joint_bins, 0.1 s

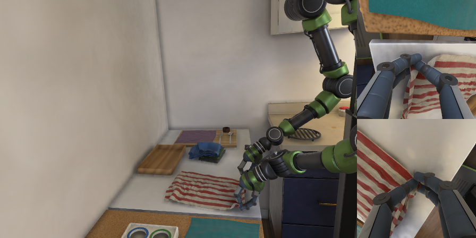R joints -14 -33 92 44 -3 122, 318 -175 32, 33 -5 -94, -86 -44 -28, 0, tips 0 -6 145, 12 4 147, -12 5 147. L joints -53 -21 85 -71 -44 -80, 337 55 30, 33 -5 -94, 95 0 33, 0, tips 0 2 145, 12 0 145, -12 -8 147. Torso joints 822. Base. Camera 355 928 644, 22 -94 -27, -97 -21 -9

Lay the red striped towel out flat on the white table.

129 129 129 117 123 137 0 128 119 134 128 136 133 128 136 133 131 128 130 135 130 120 0 128 137 134 128 120 132 128 120 132 128 128 128 128
